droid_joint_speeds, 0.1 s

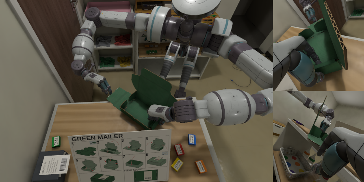R joints 58 87 -36 108 164 -54 -98, 593 -351 -12, 14 59 -79, 19 77 61, 15, tips 21 33 153, 23 83 155, 8 54 93. L joints 138 41 -100 105 118 -56 -39, 690 20 46, -1 4 -100, 7 100 3, 11, tips 21 -35 152, 27 -77 154, 9 -56 80. Torso joints 240. Base. Camera 1091 73 818, -56 -24 -79, -40 91 1

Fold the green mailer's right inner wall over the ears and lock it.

[-0.17, -0.04, 0.18, 0.00, -0.05, 0.00, 0.04, 0.87, 0.000, 0.000, 0.000, 0.000, 0.000, 0.000, 0.000, 0.000, 0.000, -0.04, -0.01, -0.02, 0.02, -0.05, 0.05, 0.02, 0.79, -0.004, 0.051, -0.001, -0.030, -0.065, -0.005, 0.000, -0.030, 0.046, 0.004, 0.000, 0.000, 0.00]
